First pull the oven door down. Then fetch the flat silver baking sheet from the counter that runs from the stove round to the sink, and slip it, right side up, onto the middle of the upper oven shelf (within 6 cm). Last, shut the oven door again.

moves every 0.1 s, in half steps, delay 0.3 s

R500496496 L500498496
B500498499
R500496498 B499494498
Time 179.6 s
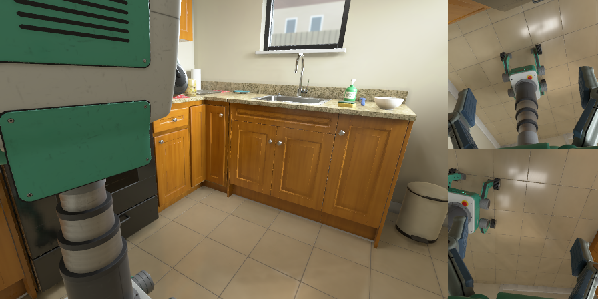C518 R418517513500600500563500578116e416421439 L336507466500600500563500578116e314456383

L502496498 B497488496
B495482494
B494476492
B493470490
B491465488
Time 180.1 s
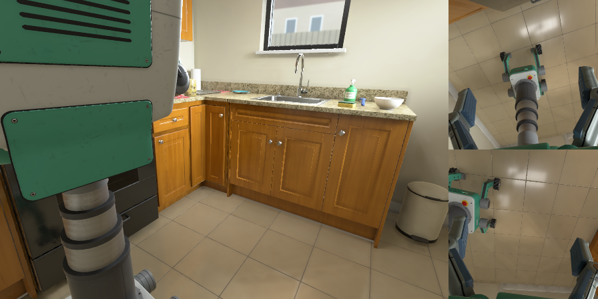C518 R420517514500600500564500577116e418421440 L339507467500600500564500577116e316456385

B489460487
B488455485
B487450483
B486446481
B485442480
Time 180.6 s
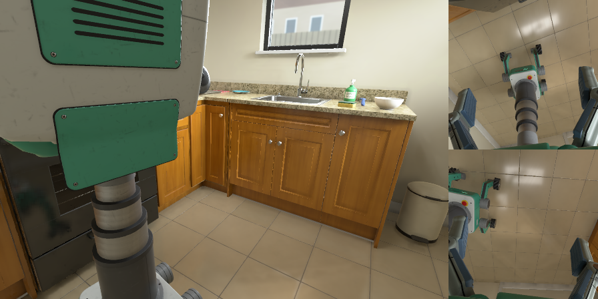C518 R442517525500600500567500574116e434421450 L358507482500600500567500575116e331456399

B484438479
B483435478
B482432476
B481430476
B481428475
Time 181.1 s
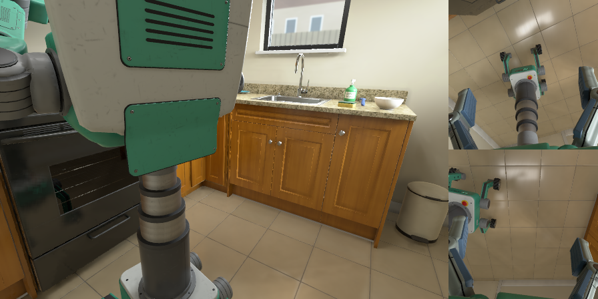C518 R477517541500600500572500569116e464421466 L391507503500600500572500570116e357456422

B481427475
B480426475
B480426475
B480426474
B480427474
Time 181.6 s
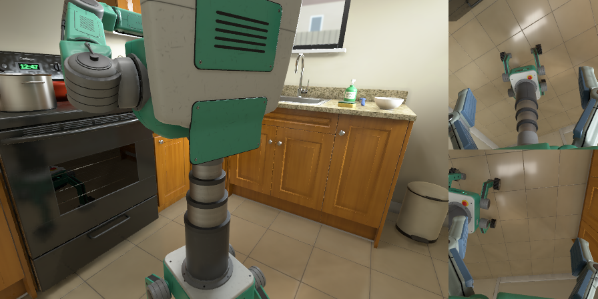C518 R524517557500600500578500563116e502421483 L434507527500600500578500563116e392456449

B481428475
B482430476
B482432477
B482434478
B483437479
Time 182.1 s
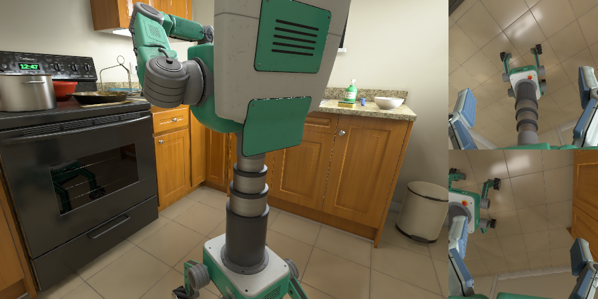C518 R573517569500600500583501555116e545421497 L482507547500600500583500555116e432456473

B485441480
B486446481
B487450482
B488454484
B489459486
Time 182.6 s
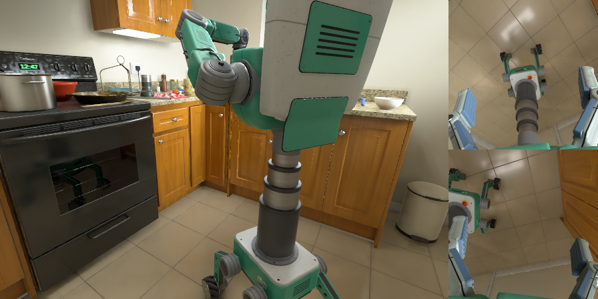C518 R616517575500600500587501548116e583421506 L523507561500600500587500549116e468456491

R498496496 B491464488
B493470490
B494476492
B495482493
B497488495
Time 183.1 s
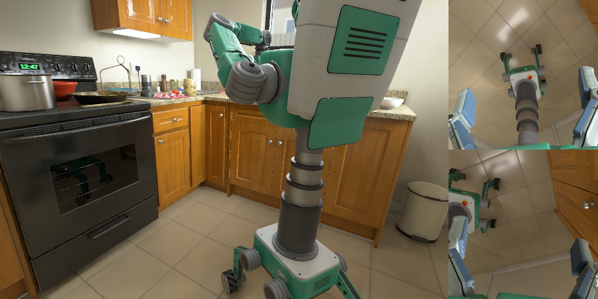C518 R645517577500600500590501544116e609421510 L551507568500600500590500544116e493456502

B498493498
hold
hold
hold
hold
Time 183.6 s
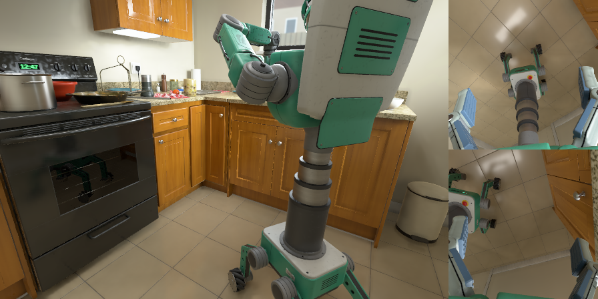C518 R654517578500600500591500542116e619421511 L560507570500600500591500542116e503456506

hold
hold
R500502498 L500500498
R500510498e501516506 L498512496e502518504
R500524496e500532504 L498526496e502534502
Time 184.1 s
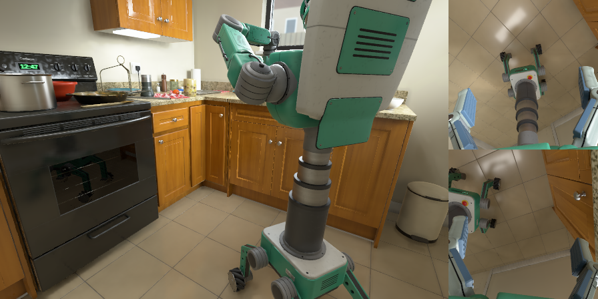C518 R654517578500600500591500542116e619421511 L560507570500600500591500542116e504456506

R500538496e501544506 L500540498e502546504
R498548498e501544510 L500548498e502548504
R498548498e501546512 L500548496e500548504
R498542496e501544508 L498542496e500548502
R500536496e500544504 L498536496e502546502
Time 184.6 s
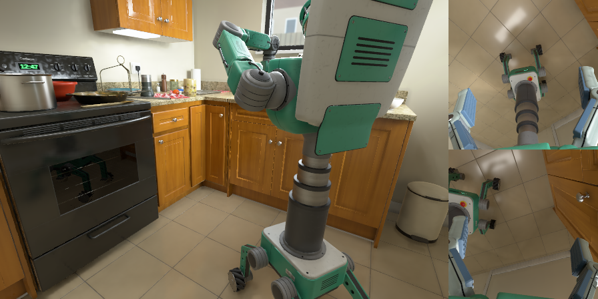C518 R654524578500600500591500542116e619426512 L560514570500600500591500543116e504461506

R500540496e501546506 L500540496e502548504
R500540498e501546506 L500540498e504548504
R498540498e501546506 L500542498e504546504
R500538498e501544506 L498540496e502546502
R500538496e501544506 L500538496e502546502
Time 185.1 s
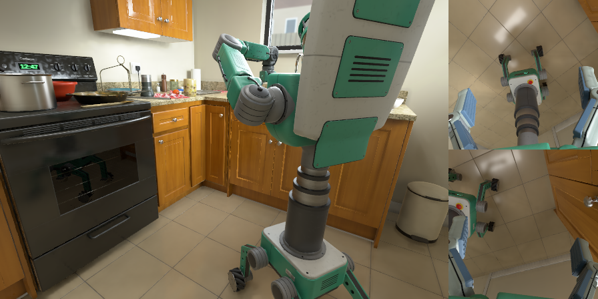C518 R654536578500600500591500542116e620438512 L560527570500600500591500543116e503473506

R500538496e501544506 L498538498e502546502
R498534498e498544502 L500534498e504544502
R498522498e498538500 L500522496e504536500
Re498520500 L500506496
hold
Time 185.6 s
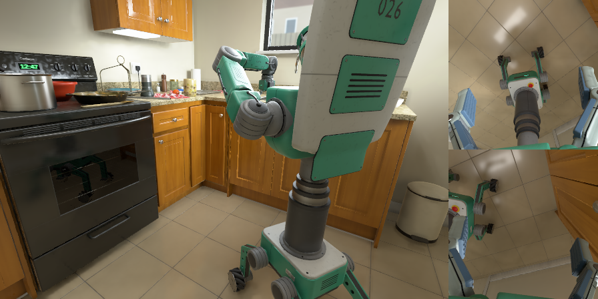C518 R654547578500600500591500542116e620449512 L560538570500600500591500543116e504484506

hold
hold
hold
R493480517504500502500 L477504494505498508500
R485460535510500505500 L451510492510496517495
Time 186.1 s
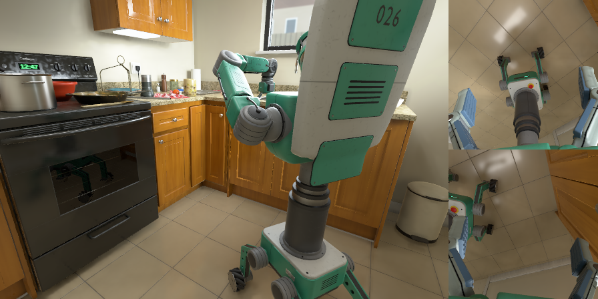C518 R654549578500600500591500542116e619454511 L560540570500600500591500543116e504488506

R477444552515500507500 L427514488514492525500
R475436558515500507500 L412516486517490529492
R473434563517500507500e507500509 L406518486519490532500
R473434563517500509500e507500511 L404518486519490534500
R474434565517500509500e509500513 L404518486519490534496
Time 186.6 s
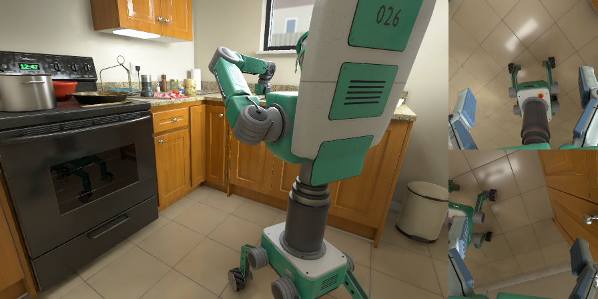C518 R650541586496600507591500542116e621453511 L549543569487599507588509546116e500486503

R476434564517500509500e512500517 L404516486519490534493
R474434565519500508500 L404518486519490534500
R475436562519500508500 L404518486519490534497
R479444552515500507500 L404518484517492535500
R481456540510500505500 L400518483517492535496
